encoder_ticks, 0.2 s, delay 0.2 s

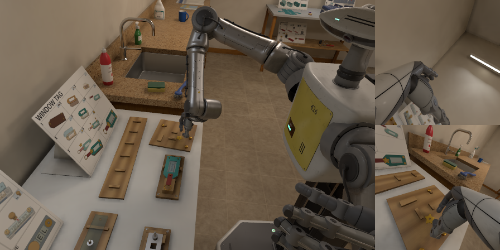R joints 100 50 -127 124 -124 77 0, 492 -280 36, 24 8 -97, 33 -94 1, 9, tips 17 33 123, 18 69 123, 7 47 80, -11 44 72. L joints 1 40 79 140 -97 69 -106, 341 427 492, 80 -60 3, -55 -75 -37, 104, tips 9 10 133, 25 -112 135, 7 -113 135, -11 -113 131. Torso joints 738. Base. Camera 508 642 765, -3 -80 -59, -100 -1 6
3188,2617,606,3461,631,2929,2045,9,17,33,123,18,69,123,7,47,80,-11,44,72,2054,2505,2949,3642,943,2833,844,104,9,10,133,25,-112,135,7,-113,135,-11,-113,131,738,0,0,2048

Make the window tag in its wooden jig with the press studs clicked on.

3158,2596,608,3431,615,2925,2052,9,17,33,123,18,69,124,7,47,80,-11,44,71,2054,2504,2949,3642,944,2832,844,104,9,10,133,25,-112,135,7,-113,135,-11,-113,131,738,0,0,2048
